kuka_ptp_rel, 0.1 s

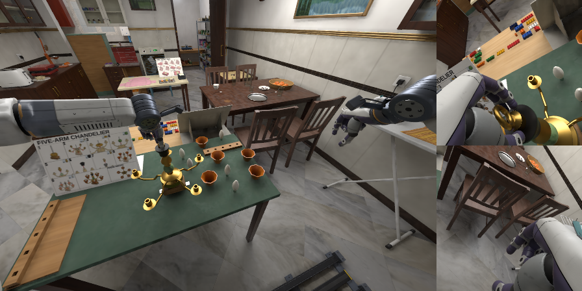R joints 100 80 -82 110 70 -74 41, 540 -418 1179, 9 -2 -100, 98 -17 9, 26, tips 15 18 124, 15 76 125, 7 43 74, -10 40 66, -21 39 59. L joints 113 44 -115 103 67 -77 93, 609 241 1097, 1 -2 -100, -86 -51 0, 31, tips 15 -24 124, 24 -70 125, 7 -70 125, -10 -40 66, -21 -40 59. Torso joints 756. Base. Head 0 40. Camera 135 0 1478, 77 0 -64, 0 -100 0

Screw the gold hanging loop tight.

R: PTP_REL {A1 0.04, A2 0.00, A3 0.03, A4 0.11, A5 -0.02, A6 -0.09, A7 0.08}
R: GRIP(26.7)
L: PTP_REL {A1 -1.20, A2 -3.47, A3 0.78, A4 -4.40, A5 3.46, A6 -6.41, A7 9.23}
L: GRIP(31.6)
